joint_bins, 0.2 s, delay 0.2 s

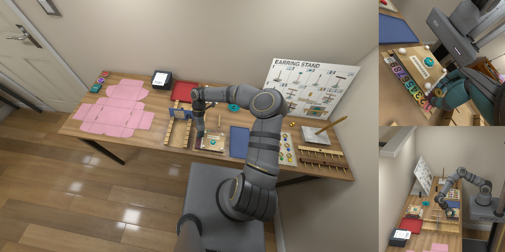R joints 12 61 53 92 -29 84 -140, 358 168 40, 0 0 -100, -98 -18 0, 21, tips 13 21 104, 19 55 105, 3 54 105. Torso joints 552. Base. Head 9 60. Camera 6 170 707, 50 8 -86, 16 -99 0

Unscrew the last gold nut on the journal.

142 119 128 145 143 100 151 91 128 128 128 127 127 128 128 128 128 128 128 128 128 128 128
